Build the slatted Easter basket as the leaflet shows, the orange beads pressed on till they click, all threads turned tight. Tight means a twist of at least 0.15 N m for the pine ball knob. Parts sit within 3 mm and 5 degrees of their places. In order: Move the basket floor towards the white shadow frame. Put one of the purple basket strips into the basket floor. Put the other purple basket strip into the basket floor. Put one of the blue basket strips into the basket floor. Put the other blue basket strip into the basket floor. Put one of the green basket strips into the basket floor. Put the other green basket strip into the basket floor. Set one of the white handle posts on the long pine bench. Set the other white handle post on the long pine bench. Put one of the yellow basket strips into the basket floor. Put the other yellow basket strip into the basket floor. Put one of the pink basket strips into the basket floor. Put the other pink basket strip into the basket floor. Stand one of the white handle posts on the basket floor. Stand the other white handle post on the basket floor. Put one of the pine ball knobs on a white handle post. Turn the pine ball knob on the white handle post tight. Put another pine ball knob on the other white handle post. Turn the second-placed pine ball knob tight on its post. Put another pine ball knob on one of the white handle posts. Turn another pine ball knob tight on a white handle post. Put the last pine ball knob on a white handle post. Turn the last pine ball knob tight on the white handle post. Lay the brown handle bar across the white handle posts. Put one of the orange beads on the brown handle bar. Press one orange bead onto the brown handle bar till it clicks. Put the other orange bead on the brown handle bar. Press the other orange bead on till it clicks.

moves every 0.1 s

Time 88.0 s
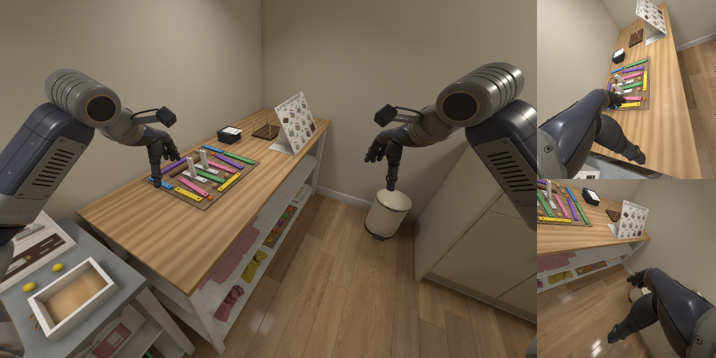C538 R568571349500600500500500600096t515488623i521606624m504606625r487607622l472604602e615566279 L434574355500600500500500400096t515512623i521394624m504394625r487393622l472396602e388568284 E500537

R500499499 L500499499
hold
Li501500500r500511501l500502501
Li502500500m501500500r500542494l502524507
Li502500500m502500500r502563467l506554496
Lr503551448l507561468
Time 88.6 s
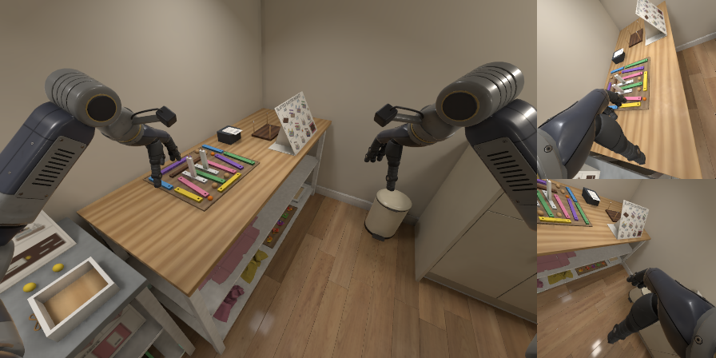C538 R568571349500600500500500600096t515488623i521606624m504606625r487607622l472604602e615566279 L434574355500600500500500400096t515512623i522395624m505394625r487422620l473411608e388568284 E500537

Ll504537454
Ll502511463
Ll500500484
Lr500500495l501500495
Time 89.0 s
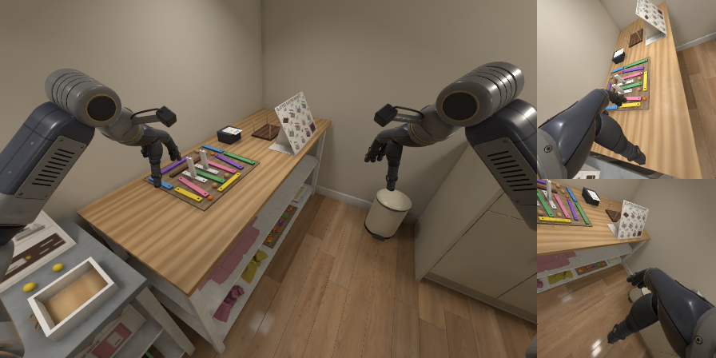C538 R568571349500600500500500600096t515488623i521606624m504606625r487607622l472604602e615566279 L434574355500600500500500400096t515512623i523394624m506394625r490460571l479461562e388568284 E500537

Ll500500498
Ri501500500r500489501l500498501 Lr500500498
Ri502500500m501500500r500458494l502476507 Lr500499499
Ri502500500m502500500r502437467l506446496
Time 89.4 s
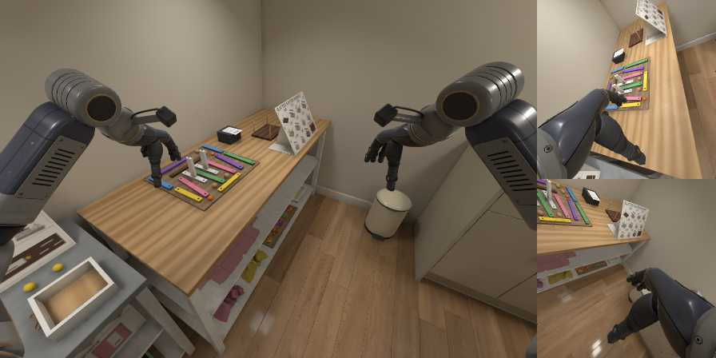C538 R568571349500600500500500600096t515488623i522605624m504606625r487590622l472598605e615566279 L434574355500600500500500400096t515512623i523394624m506394625r490460567l479461560e388568284 E500537

Rm502500500r503449447l507439468
Rr502476456l505461455
Rl501489465
Rr500500496l500501484
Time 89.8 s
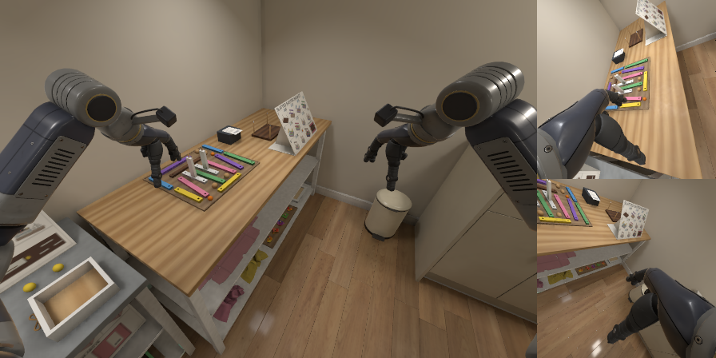C538 R568571349500600500500500600096t515488623i523606624m506606625r490539571l479538566e615566279 L434574355500600500500500400096t515512623i523394624m506394625r490459566l479461560e388568284 E500537

Rt500501500i501498501m500499500r500501496 Lt500499500i501502501m500501500
R497500501500499502500t500509501i500488501m500491500r500501496l501500497 L503500499500502498500t500491501i501512501m500509500
R492501506500498504500t500511501i500486501m500488500 L507500500499506496500t500488501i500514501m500512500
R485502514500496507500t500515501i500488500m500488500 L513501501498511492500t500486501i500512500m500512500
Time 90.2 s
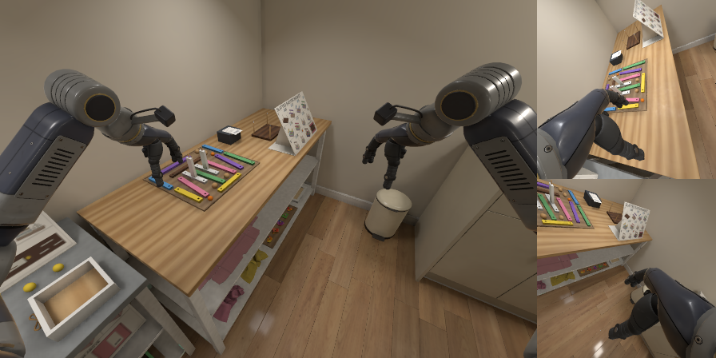C538 R566572351497600500499500600086t515495624i523594626m506599625r490540567l479539560e614567281 L435574356503600499496499400086t515505624i524406626m506402625r490459566l479461560e388569285 E500537

R477503522500494511500t500512500i500490499m500488500 L520502503497516488500t500489500i500510499m500512500
R472504527500493514500t500513500i500489500m500488500 L525503504496520485500t500491500i500511500m500512500
R470504529500492516500t500514500i500488500m500488500 L528502504495522484500t500489500i500512500m500512500
R470504529500491516500t500513500i500488500m500488500 L529502504495523483500t500488500i500513500m500512500
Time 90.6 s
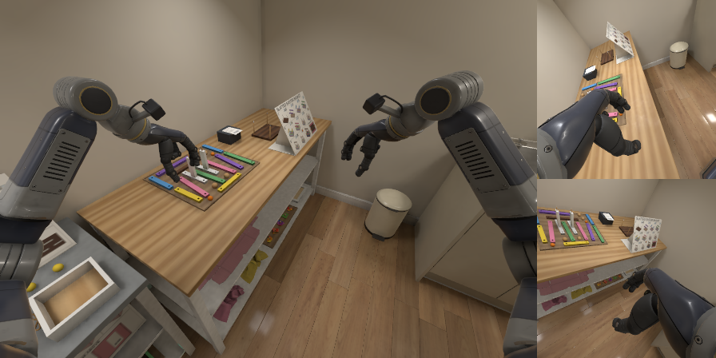C538 R554573362477597497488500599056t515511624i523581625m506584625r490540566l479539560e607572289 L447575357522597489467497406058t515491624i524419625m506417625r490459566l479461560e393575289 E500537

R470504529500492516500t500510500i500495500m500489500e480510518 L530503505495523483500t500489500i500505500m500511500
R469504529500492516500t500502500i500495500m500495500 L530503505495522483500t500492500i500505500m500505500
R469505529501492517500t500502500m500496500 L529503504496522483500t500498500m500504500
R469505530501492517500t500502500l500500499 L529504504496522483500t500497500
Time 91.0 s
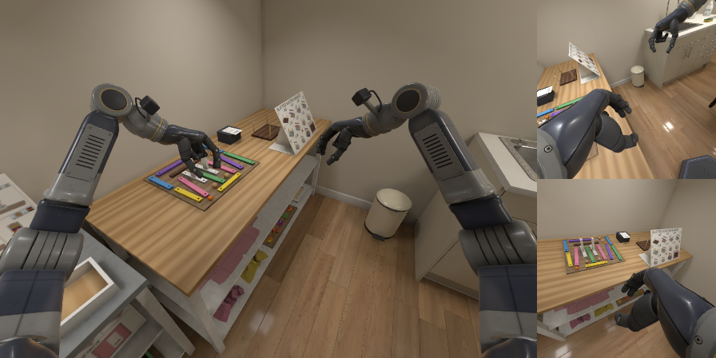C538 R539575375455589492475496597040t515519624i523573625m506574625r490540566l479539560e597577297 L460577359539587471436503423039t515480624i524427625m506426625r490459566l479461560e403580296 E500537

R469505530500492516500t501511498i500494499m500494498r500500498l500500498 L528503505496521484500t500495499i500503499m500504499r500500499l500500499
R469505529500492515500t500503500i500498500m500498500r500501500l500500499 L523502503496517487500t500500499i500501500m501500500r500501500l501500500
R471504527500493515500t500499500i500501500m500501500l500500501 L516501501497512491500t499500500i500499500
R476503521500495513500r500500501l500500501 L509500500499506495500t500501501
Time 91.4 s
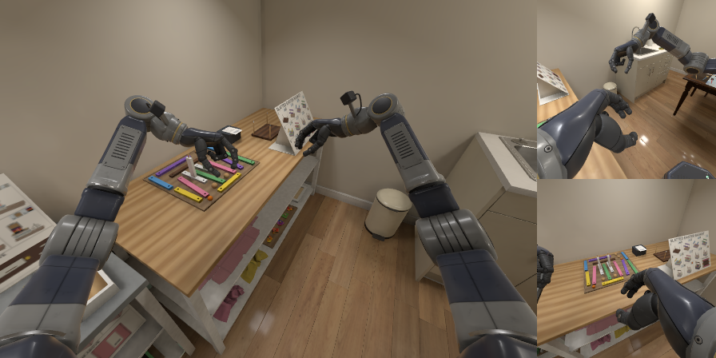C538 R525577388436576484465490593031t515524624i523570625m506571625r490540566l479539559e582578304 L471578360546576454420513441035t515479624i524429625m507428625r490460566l479461560e414580303 E500537

R483502514501496509500 Li500499500
R491500507 L500499498500500500500r500499500
R497499501t500499500
R500499499
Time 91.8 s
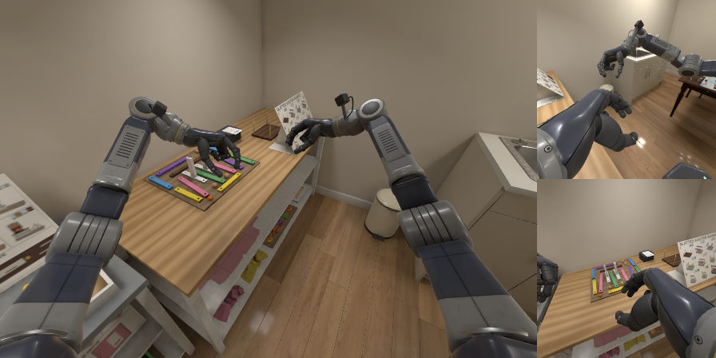C538 R520578393431570482462486592036t515522624i523572625m506572625r490540566l478539560e577576307 L471577360546576453419514443036t515478625i524427625m507427625r490460566l479461560e415580304 E500537

R501500499500500501500
hold
R500499498
hold
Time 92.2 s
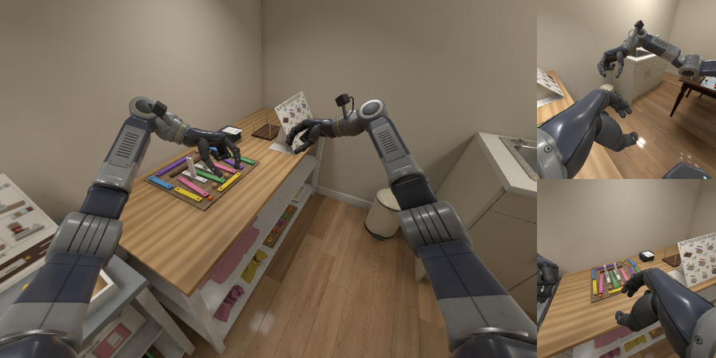C538 R520578393431570482462486592036t515521624i523572625m506572625r490540566l478539560e576576307 L471577360546576453419514443036t515478625i524427625m507427625r490460566l479461560e415580304 E500537

hold
L500499497
hold
hold
hold
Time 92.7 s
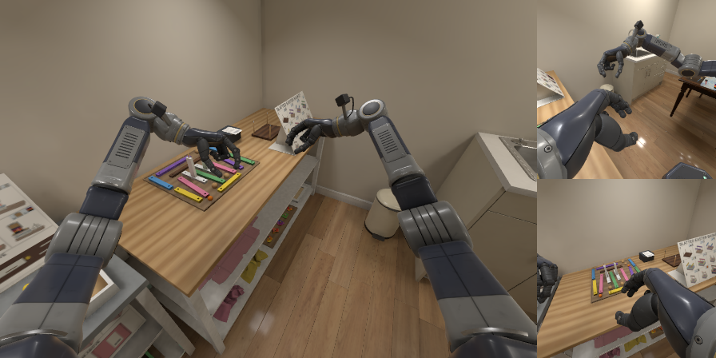C538 R520578393431570482463486592036t515521624i523572625m506572625r490540566l478539560e576577307 L471577360546576454419514443036t515478625i524427625m507427625r490460566l479461560e415580304 E500537

B501499500
B502497502
B504494503
B506491505
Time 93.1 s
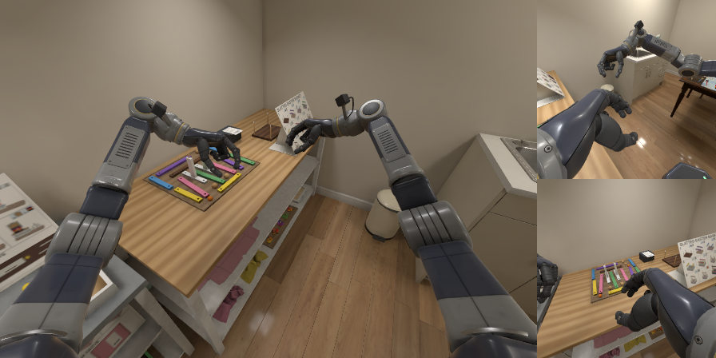C538 R520578393431570482463486592036t515521624i523572625m506572625r490540566l478539560e576577307 L471577360546576454419514443036t515478625i524427625m507427625r490460566l479461560e415580304 E500537

B508488506
B511485508
B513482509
B514480511
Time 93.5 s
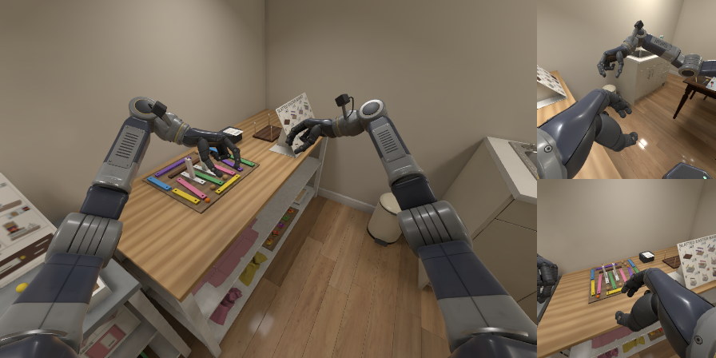C538 R520578393431570482463486592036t515521624i523572625m506572625r490540566l478539560e576576307 L471577360546576454419514443036t515478625i524427625m507427625r490460566l479461560e415580303 E500537

B516477513
B519474514
B521471515
B522469517
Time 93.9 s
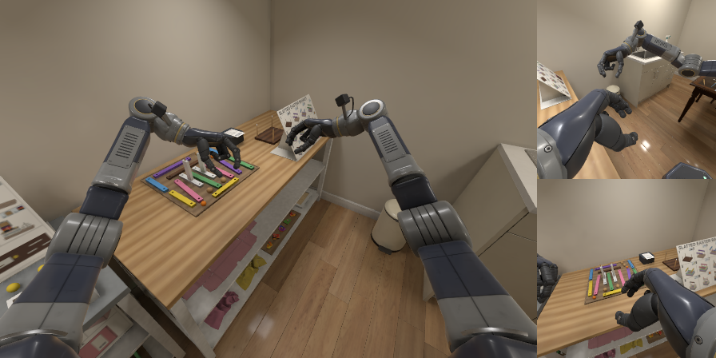C538 R520578393431570482463486592036t515521624i523572625m506572625r490540566l478539560e577576308 L471577360546576454419514443036t515478625i524427625m507427625r490460566l479461560e416580304 E500537

B524467518
L501499498 B526464519
B528462521
B529459522
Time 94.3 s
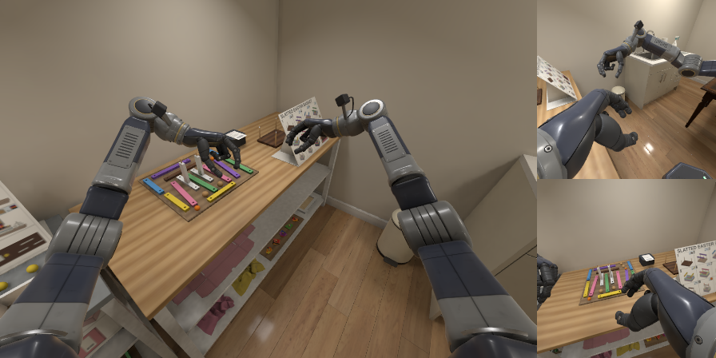C538 R520578393431570482463486592036t515521624i523572625m506572625r490540566l478539560e575576306 L471577360546576454419514443036t515478625i524427625m507427625r490460566l479461560e414580303 E500537

B531457523
B532455524
B534454525
B535452526
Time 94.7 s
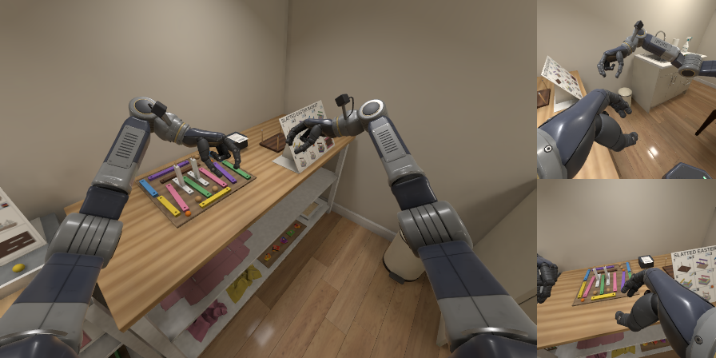C538 R520578393431570482463486592036t515521624i523572625m506572625r490540566l478539560e574576305 L471577360546576454419514443036t515478625i524427625m507427625r490460566l479461560e413580303 E500537

B537450527
B538448528
B539447529
B540446530
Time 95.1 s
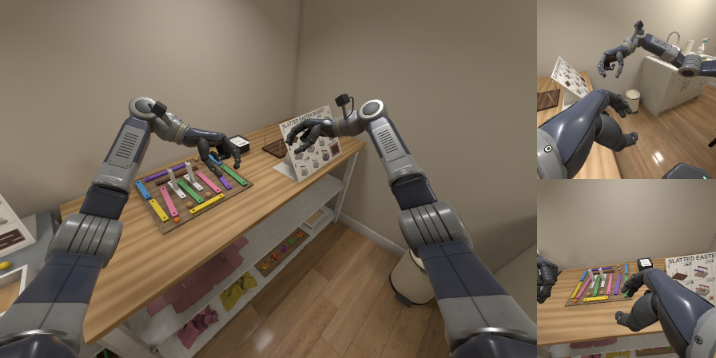C538 R520578393431570482463486592036t515521624i523572625m506572625r490540566l478539560e576576308 L471577360546576454419514443036t515478625i524427625m507427625r490460566l479461560e415580304 E500537

B541444530
B541443531
B542442532
B543442532
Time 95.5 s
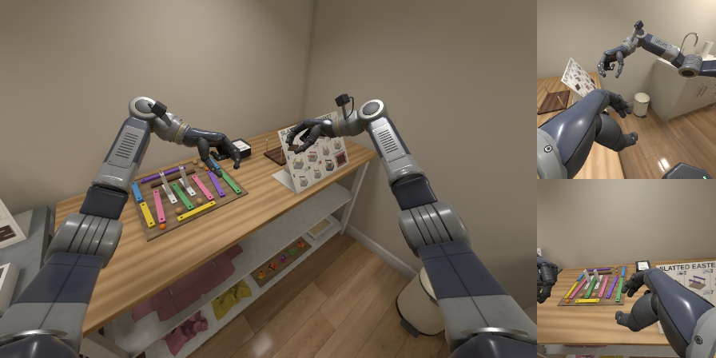C538 R520578393431570482463486592036t515521624i523572625m506572625r490540566l478539560e574576305 L471577360546576454419514443036t515478625i524427625m507427625r490460566l479461560e413580303 E500537

B544441532
B544440532
B544440533
B545440533
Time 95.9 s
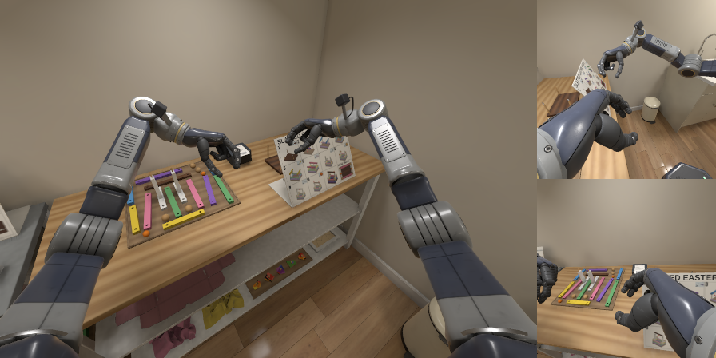C538 R520578393431570482463486592036t515521624i523572625m506572625r490540566l478539560e574576304 L471577360546576454419514443036t515478625i524427625m507427625r490460566l479461560e413580302 E500537

B545440533
B544439533
B544439533
B545440532
